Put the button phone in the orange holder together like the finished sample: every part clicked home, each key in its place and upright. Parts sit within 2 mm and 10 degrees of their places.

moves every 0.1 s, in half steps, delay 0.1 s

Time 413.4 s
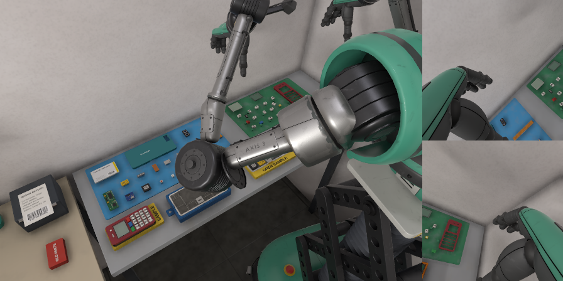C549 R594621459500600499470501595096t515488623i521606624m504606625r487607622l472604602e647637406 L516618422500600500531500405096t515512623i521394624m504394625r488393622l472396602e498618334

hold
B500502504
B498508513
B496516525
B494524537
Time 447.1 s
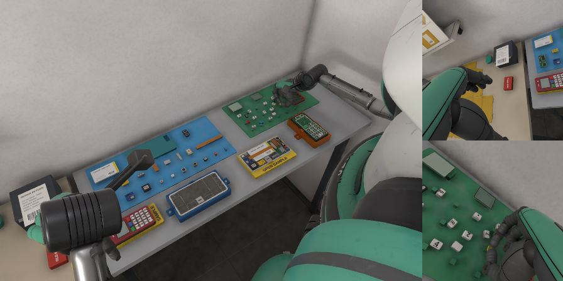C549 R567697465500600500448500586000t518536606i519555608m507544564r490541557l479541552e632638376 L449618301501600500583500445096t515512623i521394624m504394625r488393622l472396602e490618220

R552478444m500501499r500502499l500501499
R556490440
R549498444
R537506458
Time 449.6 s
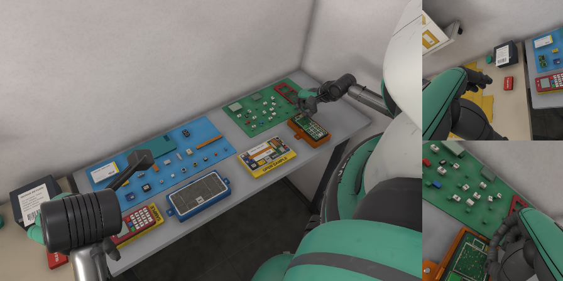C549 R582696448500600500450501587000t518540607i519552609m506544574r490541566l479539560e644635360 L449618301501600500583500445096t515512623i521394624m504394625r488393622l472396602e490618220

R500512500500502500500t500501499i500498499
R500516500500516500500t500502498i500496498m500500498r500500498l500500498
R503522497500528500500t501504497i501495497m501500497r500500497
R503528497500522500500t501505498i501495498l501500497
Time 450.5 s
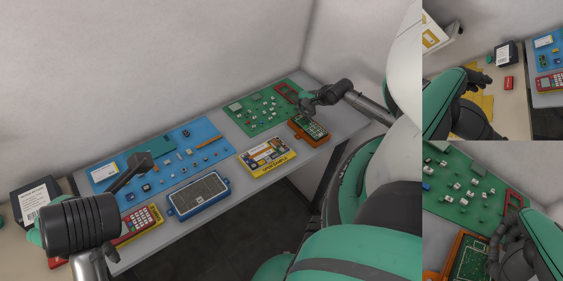C549 R582697448499600502463498593000t517539604i520550605m506544569r490540561l479540555e639639356 L449618300501600500583500445096t515512623i521394624m504394625r488393622l472396602e490618220

R503526497m500500498l500500498
R503508497t501504501i500498501m500500501r500500501l501500500
R500490497t501499502i499503502m500500504r500500503l500500502
R479478500498498499500t500492502i498511501m500500506r500500504l500499506
R455472503500494500500i498511501m500500506
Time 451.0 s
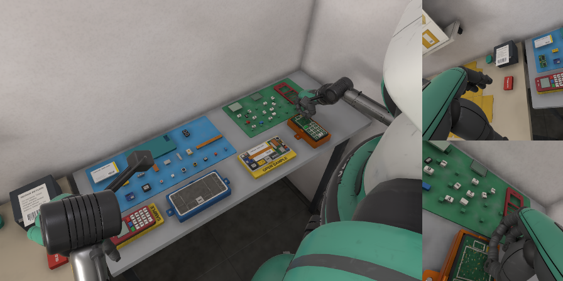C549 R582696448500600500463500593000t518539606i520552607m506544569r490540561l479540555e639640356 L449618301501600500583500445096t515512623i521394624m504394625r488393622l472396602e490618220

R427476505500490500500t500494500m500500502r500500502
R406486507500488500500m500500502r500500502
R392496511500488500500r500500502
R389504511500488500500r500500502
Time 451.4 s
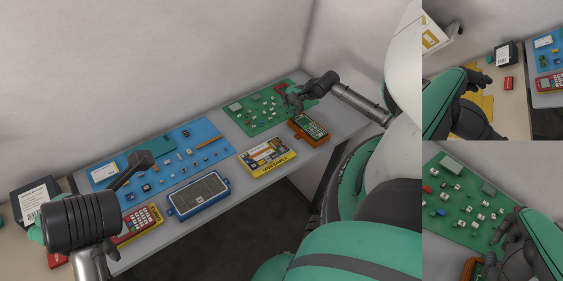C549 R567692449500600500457500590005t517532606i518562608m506544573r490540564l479539559e633642362 L449618301500600500583500445096t515512623i521394624m504394625r488393622l472396602e490618220

R401510509500488500500
R417512507500488500500
R441518504
R463522502502496501500
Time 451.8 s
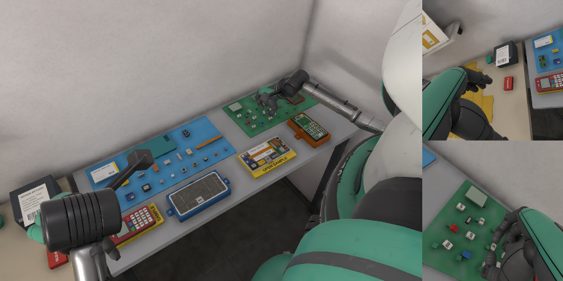C549 R546694451501600499449501586006t518532606i518562608m506544574r490540565l479539559e619645371 L449618301501600500583500445096t515512623i521394624m504394625r488393622l472396602e490618220

R483516501
hold
hold
hold
